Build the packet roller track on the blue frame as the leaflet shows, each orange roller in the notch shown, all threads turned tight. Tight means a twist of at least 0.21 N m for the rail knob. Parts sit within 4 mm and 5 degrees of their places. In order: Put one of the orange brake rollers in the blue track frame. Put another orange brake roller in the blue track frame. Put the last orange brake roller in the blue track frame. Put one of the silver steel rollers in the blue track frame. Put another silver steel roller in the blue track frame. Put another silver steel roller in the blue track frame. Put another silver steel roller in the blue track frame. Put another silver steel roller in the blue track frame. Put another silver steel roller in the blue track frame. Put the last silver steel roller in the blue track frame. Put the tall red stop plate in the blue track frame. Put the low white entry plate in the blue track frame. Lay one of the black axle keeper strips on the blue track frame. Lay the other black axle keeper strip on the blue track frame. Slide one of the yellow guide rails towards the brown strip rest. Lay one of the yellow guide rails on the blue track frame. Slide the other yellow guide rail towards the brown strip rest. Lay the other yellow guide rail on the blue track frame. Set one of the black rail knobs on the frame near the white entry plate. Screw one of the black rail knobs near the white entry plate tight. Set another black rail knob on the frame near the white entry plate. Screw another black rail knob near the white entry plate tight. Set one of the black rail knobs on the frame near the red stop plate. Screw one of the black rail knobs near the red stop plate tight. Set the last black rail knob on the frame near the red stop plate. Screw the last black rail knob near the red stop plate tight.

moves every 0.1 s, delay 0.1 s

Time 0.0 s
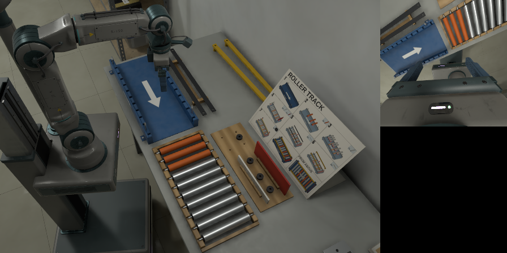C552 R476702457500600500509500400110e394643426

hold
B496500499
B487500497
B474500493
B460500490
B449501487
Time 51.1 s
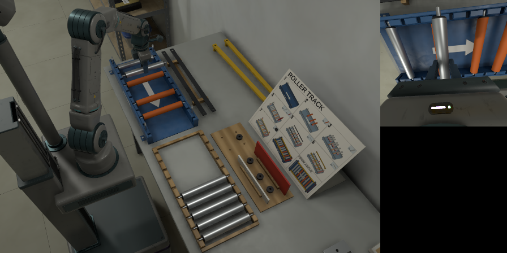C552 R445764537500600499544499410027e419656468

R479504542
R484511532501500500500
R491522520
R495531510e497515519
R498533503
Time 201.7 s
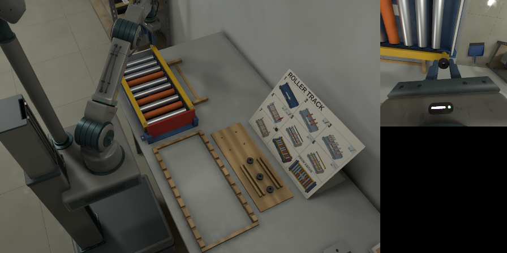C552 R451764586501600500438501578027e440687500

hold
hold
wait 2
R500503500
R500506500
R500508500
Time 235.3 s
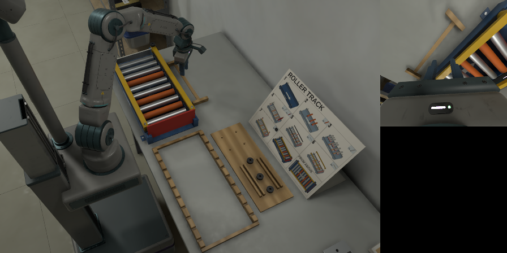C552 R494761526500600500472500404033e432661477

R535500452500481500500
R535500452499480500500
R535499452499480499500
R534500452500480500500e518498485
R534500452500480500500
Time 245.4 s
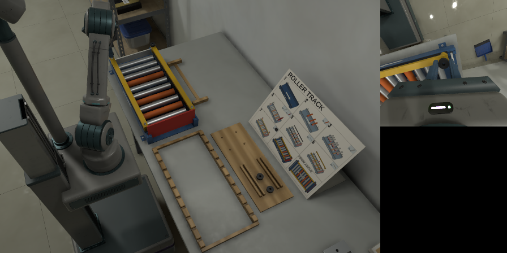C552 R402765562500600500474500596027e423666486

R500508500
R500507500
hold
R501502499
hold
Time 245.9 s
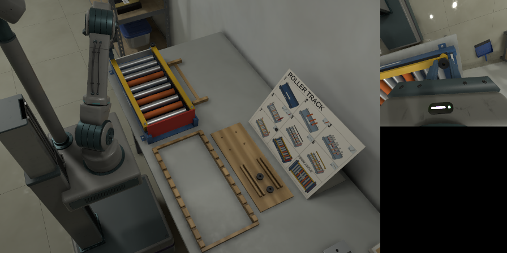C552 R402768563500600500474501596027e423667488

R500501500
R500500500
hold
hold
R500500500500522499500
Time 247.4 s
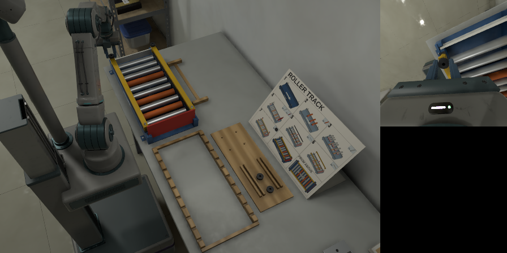C552 R402768562500600500600500492027e407666486

R500500500500557500500
R500500500500557500500
R500500500500557500500e481502499
R500500500500558500500
R500500500500558500500
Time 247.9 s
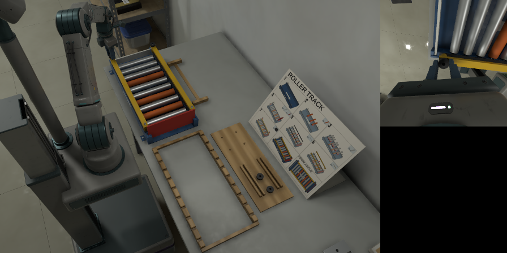C552 R402768562501600499546499411027e399666485

R500500500501558500500
R501500500501557500500
R501500500500557500500
R501500500500557500500
R501500500500558500500
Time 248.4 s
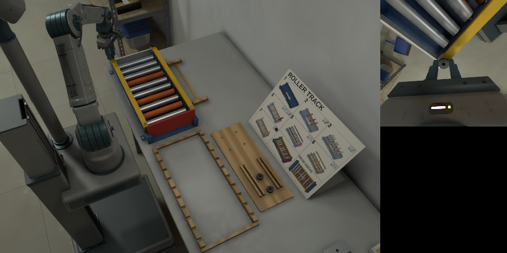C552 R402768562500600500458500409026e392668485

R500500500500558500500e479507499
R500500500500558499500
R500500500500554499500
R500500500500535500500
hold
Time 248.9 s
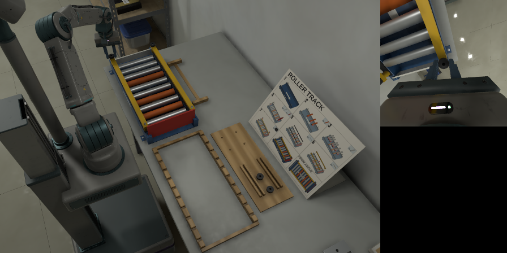C552 R402768563501600500401501484026e383671485

hold
hold
R500500500500478500510
R500500500500455500508
R501500500500442500500
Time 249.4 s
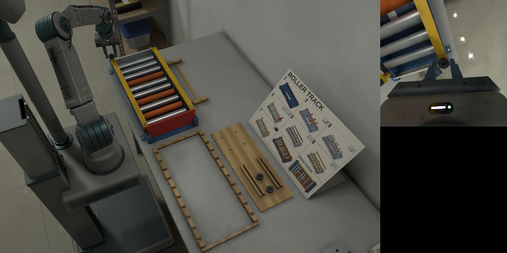C552 R402768563501600500405501470036e383671485

R501499499500441500500
R500499499500441500500
R500500499500441500500
R500500500500442500500
R500500500500442500500
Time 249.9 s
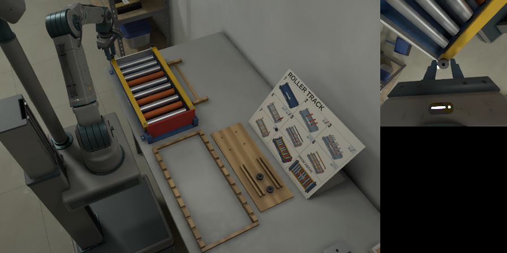C552 R402768562501600500477500403034e392667485

R500500500500442500500e514497501
R500499500500441500500
R500499500500441500500
R500499500500442500500
R500500500499442500500
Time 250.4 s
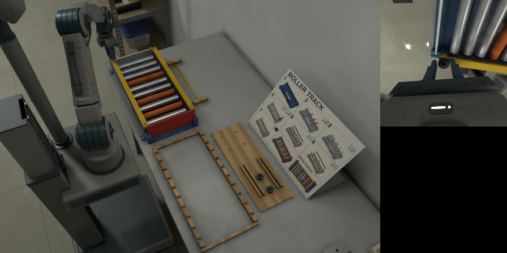C552 R402768562501600500572500431034e401666485

R500500500499442500500
R500500500500441500500
R500500499500441500500
R500500499500442500500
R500500500500442500500e513501502
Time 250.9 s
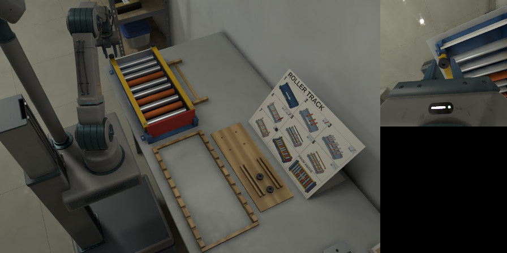C552 R402768562501600500596499527034e409665486

R500500500500442500500
R500500500500442500500
R501500500500442500500
R501500500500441500500
R500500499500441500500
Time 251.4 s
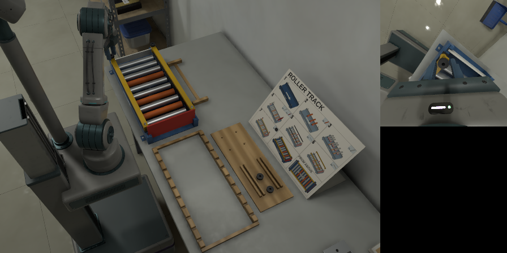C552 R402768563500600500527500596034e417666487

R500500499500442500500
R500500500500442500500
R500500500500442500500e514505502
R500500500500441500500
R500499500500441500500
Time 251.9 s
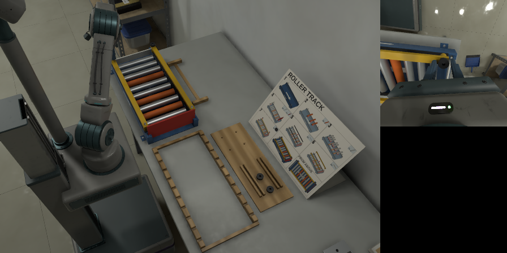C552 R402768562500600500431500573034e426668488

R501500500500442500500
R500500500500450500485
R500500499500487500500
R500500499500529500500
R500500499500554500500
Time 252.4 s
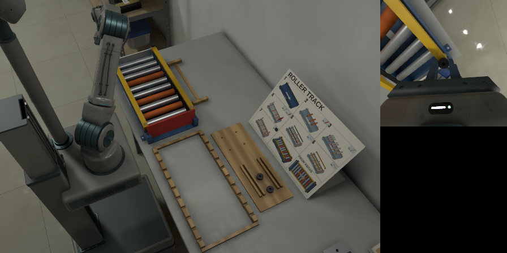C552 R402768562500600500404500527026e431670489

R500500500500560500500
R500500500500559500500
R500500500500559500490
R500500500500559500500e480494497
R500500500500559500500
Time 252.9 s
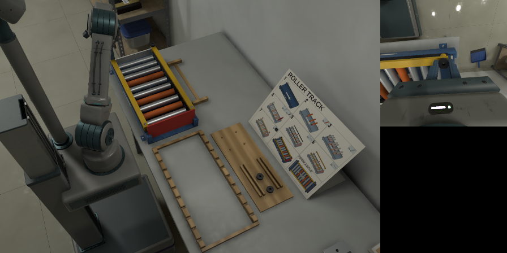C552 R402768562500600500465500594025e424668488

R500500500500558500500
R500500500500558500500
R500500500500559500500
R500500500500559500500
R500500500500559500500
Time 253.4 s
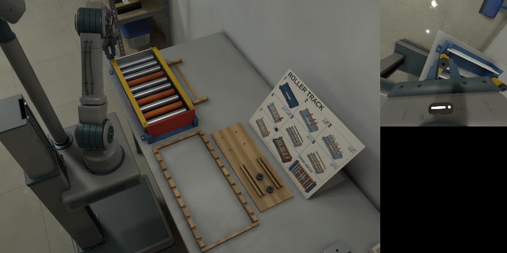C552 R402768562500600500563500578025e416666487

R500500500500558500500
R500500500500558500500
R500500500500559500500e481500499
R500500500500559500500
R500500500500559500500
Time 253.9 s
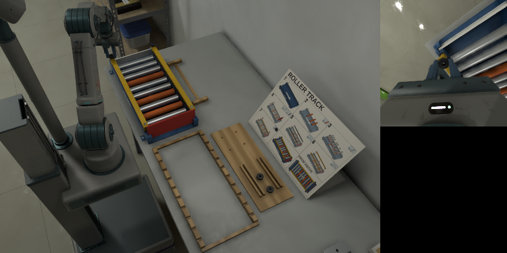C552 R402768562501600500599499486025e407666486

R500500500500558500500
R500500500500558500500
R500500500500559500500
R500500500500559500500
R500500500500559500500e481503499
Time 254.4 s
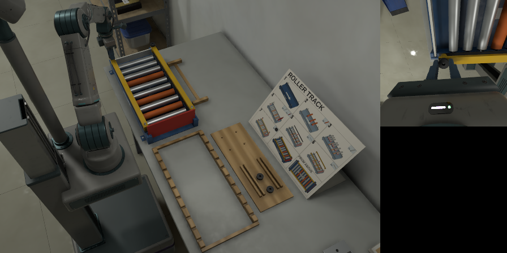C552 R402768562501600500538500408025e399666485

R500500500500558500500
R500500500500558500500
R500500500500559500500
R500500500500559500500
R500500500500559500500
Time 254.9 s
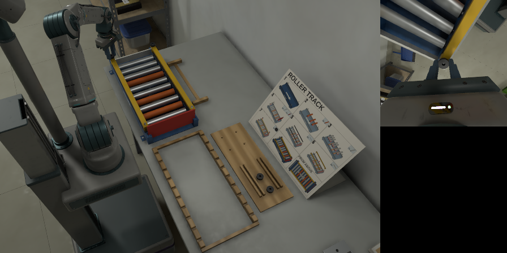C552 R402768562501600500432500427025e389669485

R500500500500558500500e479508499
R500500500500555500500
R500500500500536500500
hold
hold
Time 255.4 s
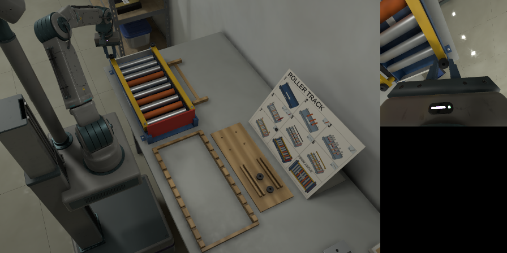C552 R402768562501600500400501491025e382672485

hold
R500500500500477500510
R500500500500454500509
R500500500500442500500
R501500499500442500500
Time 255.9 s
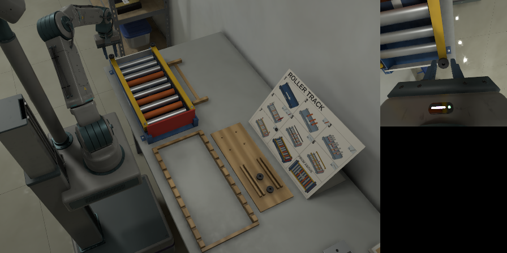C552 R402768563501600500412501452034e384670485

R500500499500441500500
R501500499500441500500
R500500500500441500500
R500499500500442500500
R500499500500442500500
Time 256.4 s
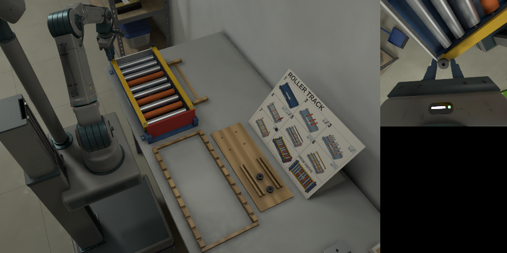C552 R402768562501600500497500400034e394667485

R500500500500442500500e514498501
R500500500500441500500
R500500500500441500500
R501499500500442500500
R500500499499442500500
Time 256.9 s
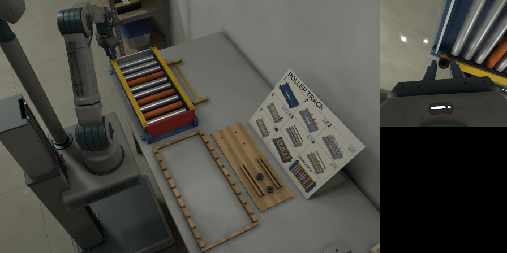C552 R402768562501600500584499446034e402666485

R499500500499441500500
R500500500500441500500
R501500500500442500500
R500500499500442500500
R500500500500442500500e513501502
